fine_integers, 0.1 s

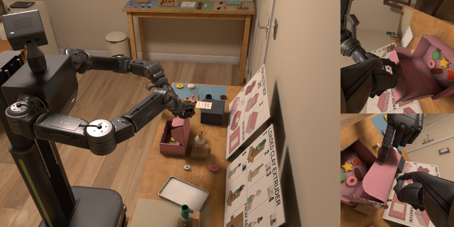R 632 39 179, 37 -17 -91, 32 95 -5, 0, tips 27 66 79, 24 92 102, 5 34 54, -8 32 49, -18 32 46. L 571 158 169, 64 5 -76, -16 98 -7, 0, tips 28 -66 79, 24 -92 101, 4 -34 54, -8 -31 50, -18 -32 45. Base. Camera 737 -993 1029, -14 78 -61, 99 14 -4
63196,3933,17906,4261,26960,-1632,0,2710,6563,7928,2421,9218,10208,451,3409,5371,-791,3159,4931,-1821,3180,4606,57111,15781,16921,-2292,24281,-99,0,2758,-6594,7907,2412,-9200,10118,439,-3394,5376,-800,-3122,4968,-1820,-3151,4545,0,0,0

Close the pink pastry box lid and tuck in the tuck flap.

62220,4045,17570,4330,26991,-1616,0,2705,6570,7929,2473,9234,10212,448,3410,5363,-792,3164,4915,-1806,3183,4605,57040,15782,16585,-2291,24280,-81,0,2752,-6579,7929,2415,-9132,10139,439,-3411,5411,-825,-3147,5023,-1804,-3156,4538,0,7,-1
